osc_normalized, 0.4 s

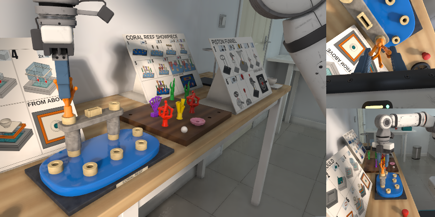R 604 265 1031, 1 0 -100, -86 51 -1, 37. Base. Camera 164 491 1161, 60 -73 -34, -77 -64 4

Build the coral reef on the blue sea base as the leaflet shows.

[0.001, 0.000, -0.002, 0.000, 0.000, 0.000, 0.08, 0.000, 0.000, 0.000]
